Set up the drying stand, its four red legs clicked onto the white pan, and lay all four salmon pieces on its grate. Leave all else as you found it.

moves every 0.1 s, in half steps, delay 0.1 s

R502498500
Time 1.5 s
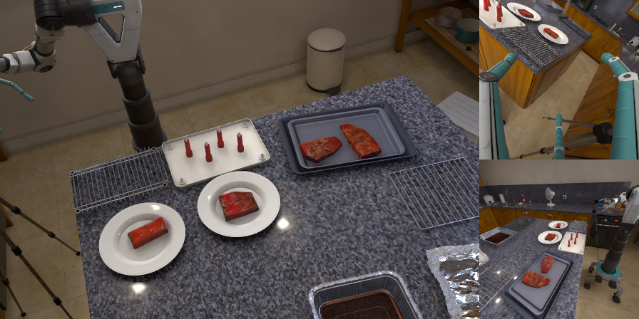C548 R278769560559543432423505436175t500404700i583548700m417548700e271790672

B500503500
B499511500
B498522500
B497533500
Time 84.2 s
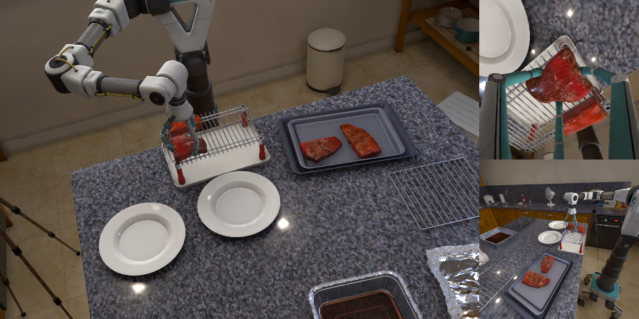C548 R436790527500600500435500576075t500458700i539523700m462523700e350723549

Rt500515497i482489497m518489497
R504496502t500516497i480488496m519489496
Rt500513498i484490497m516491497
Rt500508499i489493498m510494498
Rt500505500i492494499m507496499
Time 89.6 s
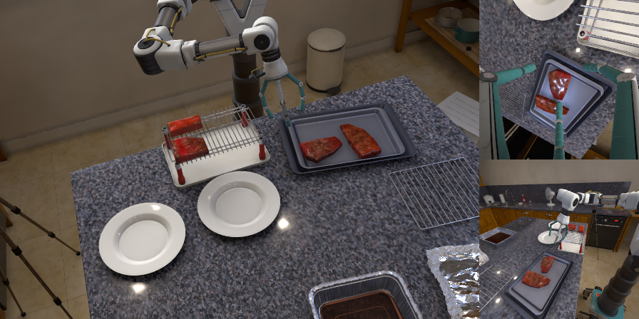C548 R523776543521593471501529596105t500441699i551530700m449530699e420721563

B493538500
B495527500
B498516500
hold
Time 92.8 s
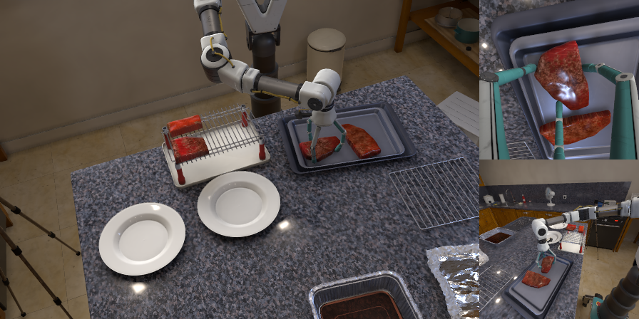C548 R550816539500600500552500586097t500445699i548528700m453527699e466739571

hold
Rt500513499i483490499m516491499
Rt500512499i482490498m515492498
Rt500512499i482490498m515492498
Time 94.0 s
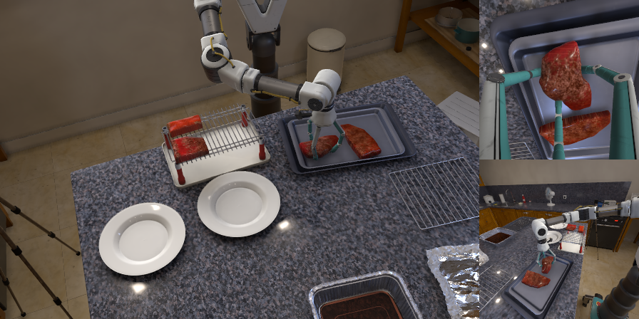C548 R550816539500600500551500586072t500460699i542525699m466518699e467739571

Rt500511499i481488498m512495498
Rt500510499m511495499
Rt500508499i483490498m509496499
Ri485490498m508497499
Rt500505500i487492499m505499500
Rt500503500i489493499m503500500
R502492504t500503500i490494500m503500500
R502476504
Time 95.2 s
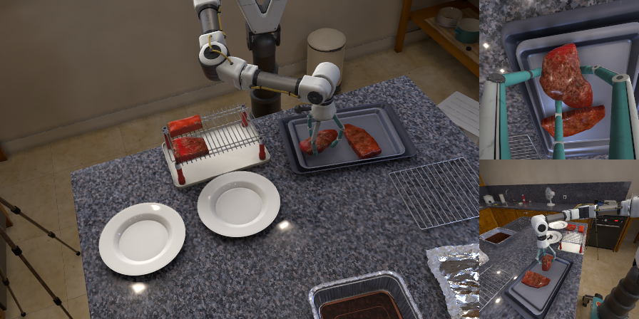C548 R548806539500600499552500586066t500460699i539525700m471515698e463734569

R421402526t500510498i485489497m505498499
R404410532t500509499i490488498m498501501
R396416532t500507500i493488499m496503502
R394424534t500506500i495488499m495503502
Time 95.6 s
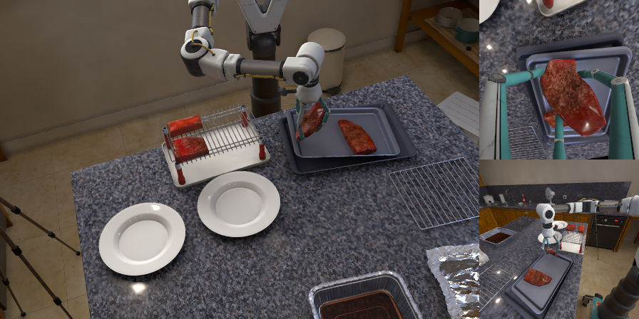C548 R533790544501600499552501586062t500460700i534528700m475514698e447728568

R392432534t500506499i496489499m496503501
R388446536m497502500
R384466539t500507499i495490499m497501500
R380482539t500506499i496491499m498501500
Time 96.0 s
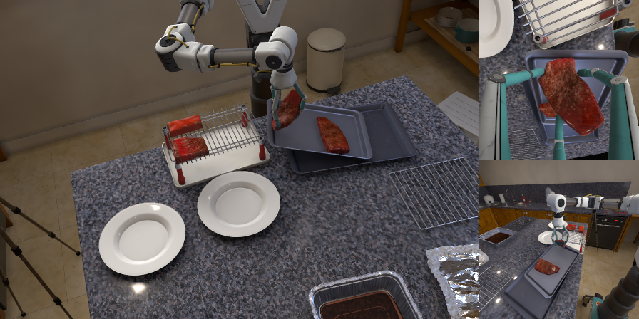C548 R516781549501600499552501586062t500463699i534523700m470517699e433725571

R378500539t500494500i504501500m494504500
R376508537m495503500
R408506529m496502500
hold
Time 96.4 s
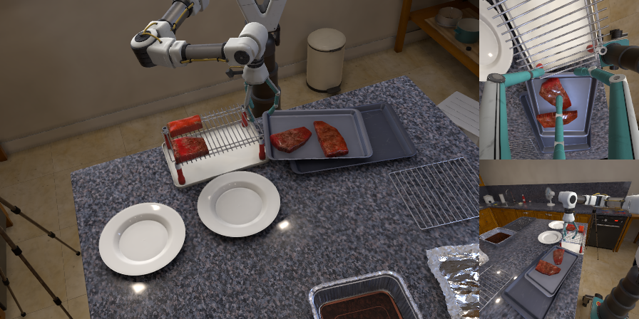C548 R493781555501600499552501586068t500460699i535520699m464521699e412725579

hold
hold
hold
hold
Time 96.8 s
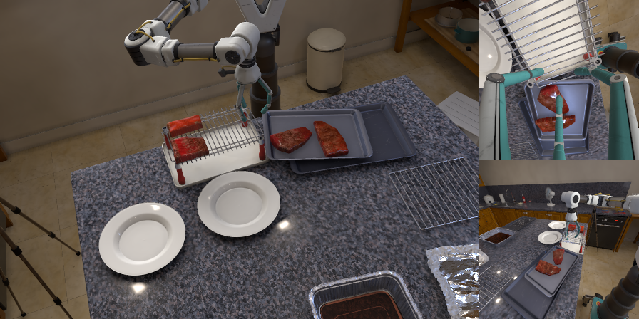C548 R490781556500600500552500586069t500459699i536520699m464521699e407725582

hold
R533502516500500502500t500502500i498499500m502499500
R566504530502500504500t500508500i493496500m507496500
R601508546504500506500t500511500i490494500m510494500e582498457
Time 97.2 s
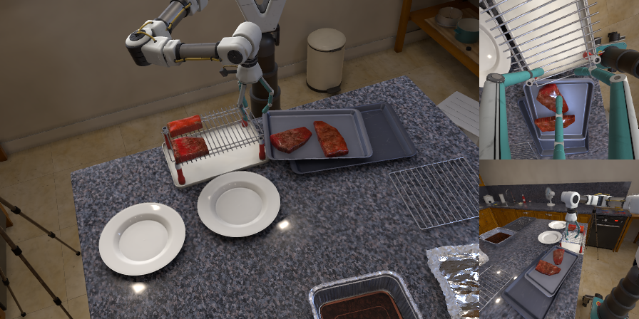C548 R494782558499600500551500586064t500462699i533519699m466519699e411725579

R617510551504500506500t500511500i490494500m510494500e601482452
R621514555504500506500t500500501i499500500m501500500
R615520554504500506500t500504500i494497499m506497499
R597532547t500501500i498499500m502499500
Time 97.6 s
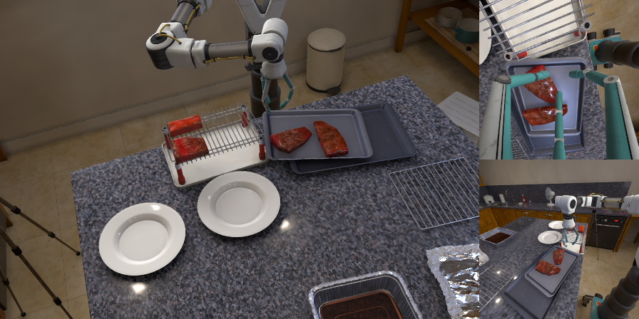C548 R515784567495600503552500586048t500469700i526515699m474515699e431724571

R572548536502500504500t500505500i496498500m504498500
R545564523t500501500i500499500m500500501
R525572515t500505499i494496499m506496499
R512578507t500502500i499499500m501499500
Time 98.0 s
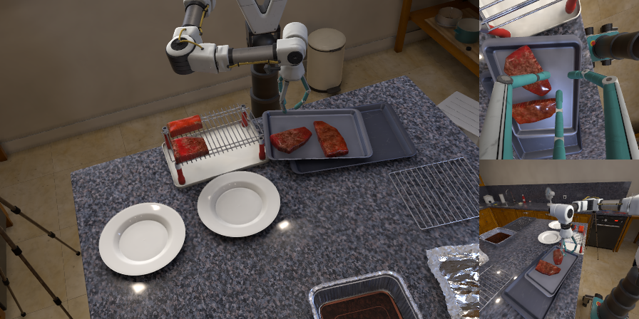C548 R524795572493600504551500586038t500474699i522512699m478513699e441729569

R506576504t500503500i497499500m503498499
R502568502t500507499i493496498m508496498
R500554502t500500501i501501501m499501501
R500532502t500497501
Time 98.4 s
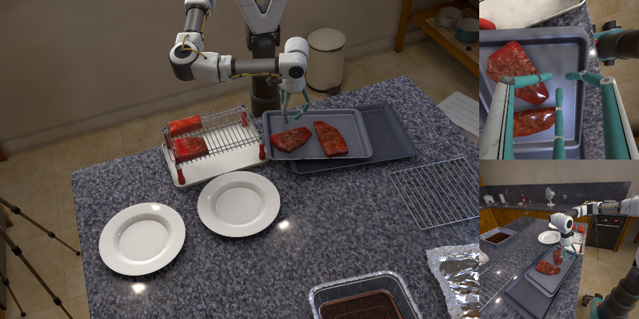C548 R525806572493600504552500586025t500480698i516509698m484509698e441734570

hold
hold
hold
R502500502
R502506502
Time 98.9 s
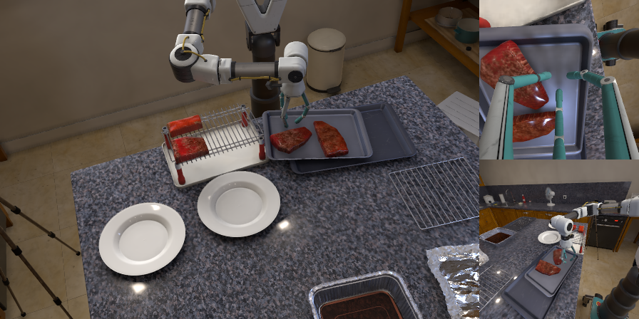C548 R525809572494600504551500586036t500475700i521512700m479512700e441737571

R502512504
R502516504
R502514504
R512514499500498500500
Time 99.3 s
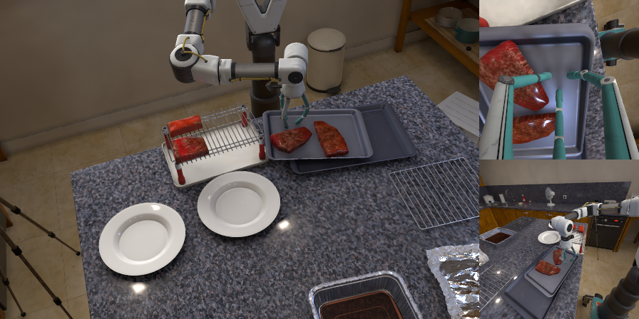C548 R525811572494600503551500586035t500476699i521512700m479512699e441737571

R520510495500496498500
R529508490
R533506488500496496500
R535508488500496496500m496501501
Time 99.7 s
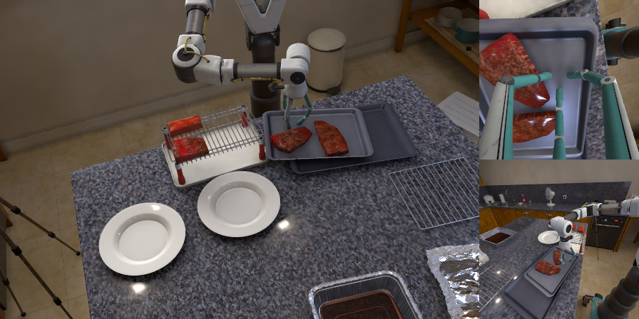C548 R528811571494600503550500587034t500477699i522512700m481512699e443737571

R533508488498494496500t500498501
R533508490498494496500m499500500
R533508490i498501500m501500500
R532508492498496496500t500498501
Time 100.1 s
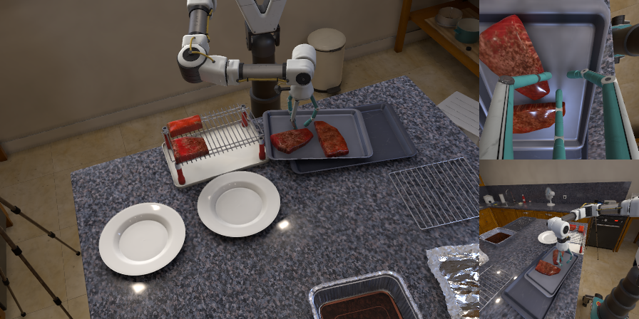C548 R533811569496600502547500588036t500476699i522511699m478512700e448738570

R532508494
R530508498498496496500
R530508500t500498501
R530508502i498501501
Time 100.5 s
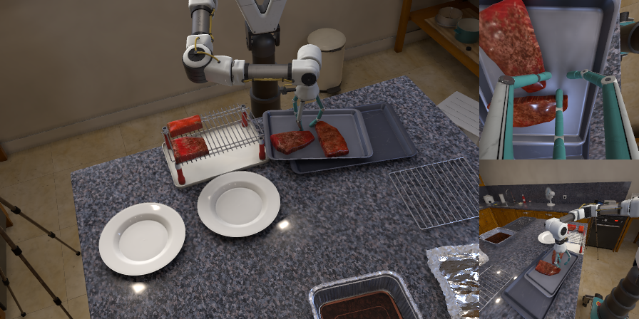C548 R539812568497600501546500589036t500476700i521512699m479512700e453738570

R530508504500498496500
R530508504i499502501m499500500
R530508504500498496500t500499500
R532508504
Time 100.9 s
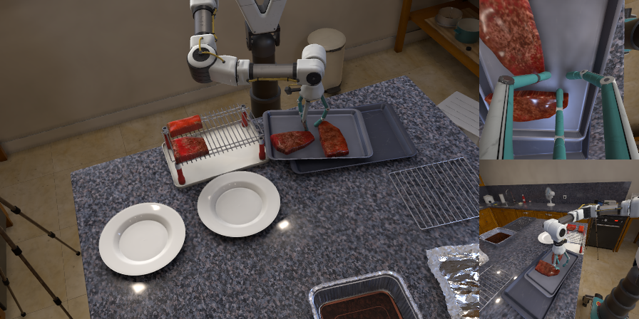C548 R543812568498600501545500589035t500475700i520511699m480512700e455738570

R532508504500498498500m498500500
R530508504i501503501m497500500
R526508505498498498500t500501500
R518508505i501504501m497499500
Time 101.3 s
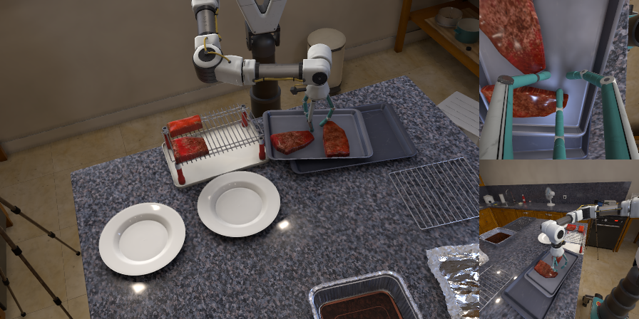C548 R548812568499600501544500590036t500474700i520511699m480513699e460738570

hold
R506506502500500498500t500501500
R504506502i500505502
hold
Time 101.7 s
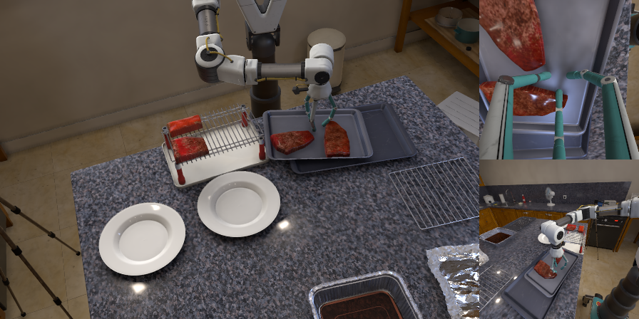C548 R549812568499600500543500590036t500475700i521512699m479512699e462738570

R502500502t500503500i499501501m501499500
R504472502t500509500i494497501m506496501
R510440497498500498500t500511500i492494501m510495501
R539432478494500492500t500504498i494495498m506497498
R572448460489500489500t500509497i488492496m512494496
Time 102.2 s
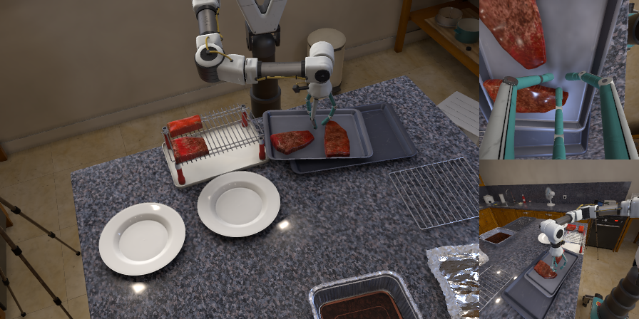C548 R550808568500600500544500590022t500484700i515510700m484509700e462736570

R599470440485500485500t500501500i498499499m502499499
R606486434485500483500t500505500i495497499m505497499
R601496438485500483500t500505499i494496498m507496498
R585504447485500485500t500499500i501501501m499501501
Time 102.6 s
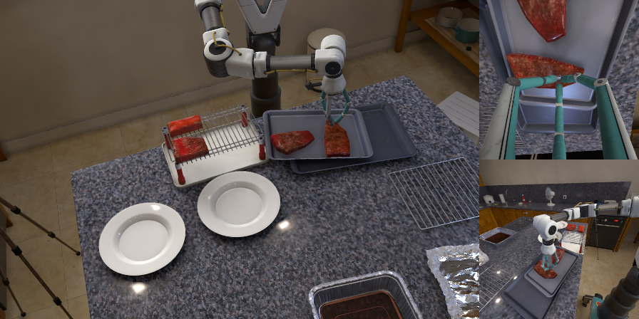C548 R565802558508599493544503590008t500488698i508505698m491505698e471732570

R562518462487500489500t500496502i505503503m495503503
R541532478492500492500
R521544489i503502501
R510550497
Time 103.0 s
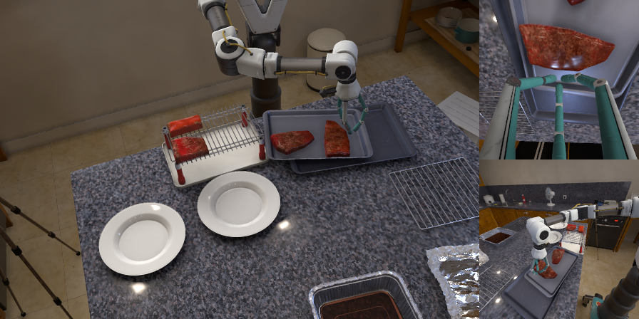C548 R578804550514598487544506590012t500487700i510506700m490506699e479733571

R506550502
R508544504500500498500
R516528505
R524514505
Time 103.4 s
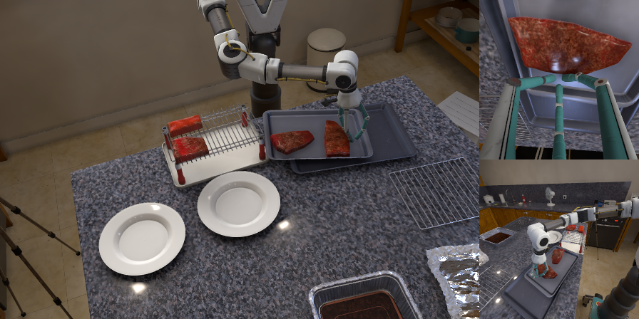C548 R579813549515598486544506590013t500487700i511507700m489507700e480738573

R532502504498500498500
R534502504
R536500504
R534500504500500498500i502502502
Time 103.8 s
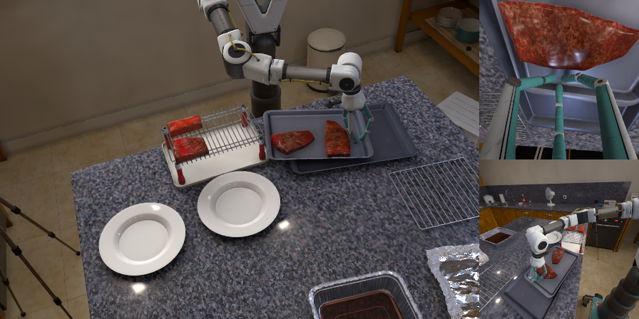C548 R584815549517598486544506590011t500487700i510505699m491506699e484739574

R536500504i503502502
R534500504m497501501
R534500504
R530500504m496501501
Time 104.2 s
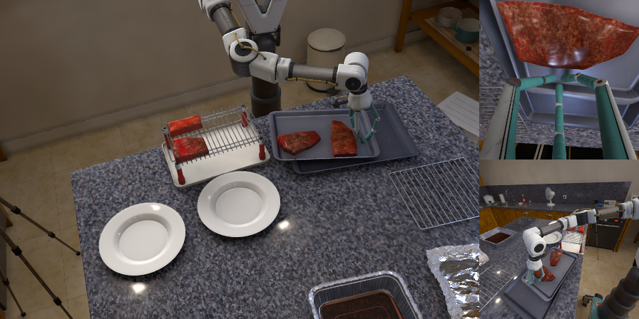C548 R590815550517597486544505590011t500487700i510505699m491506699e490738576

R522500505i504503502
Ri504503501m496502501
R504500502m496502501
hold
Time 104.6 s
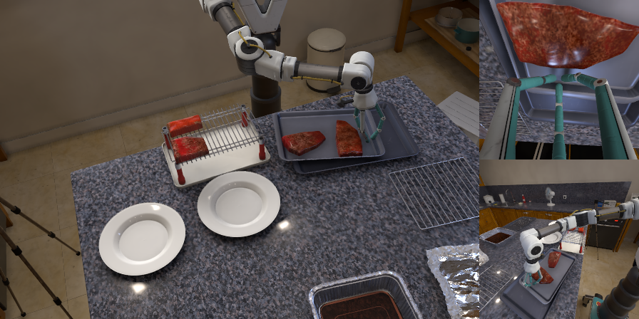C548 R594815550517597486544505590011t500487700i510506700m490506699e494738577

Rm496502501
Rm496502501
hold
hold
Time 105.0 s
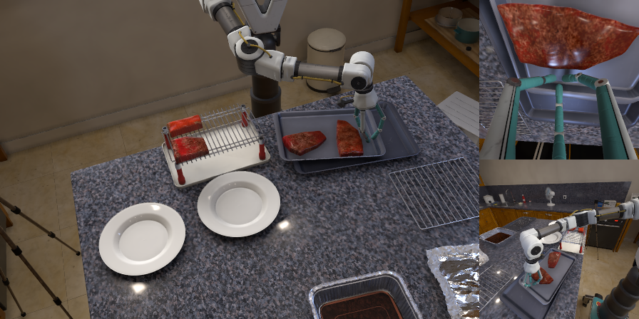C548 R594815550518597486544505590013t500487700i511507699m489507699e494738577

Ri504501502
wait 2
R506500502500500498500
R516502503i505500501
R524502505498500498500i505500501m498501501
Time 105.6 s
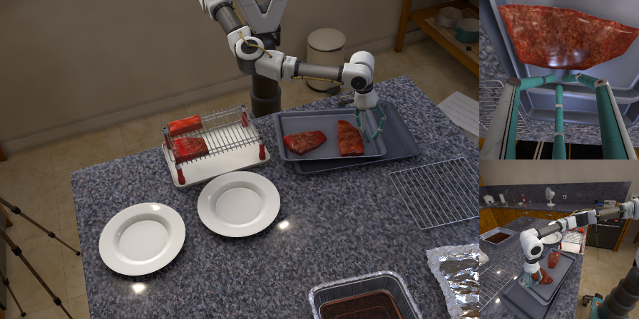C548 R594815550518597486544505590014t500487700i511507700m488507699e494738577

R532502506498500498500m498501501
R534502506
R532502504
R530502506500500498500i503502501
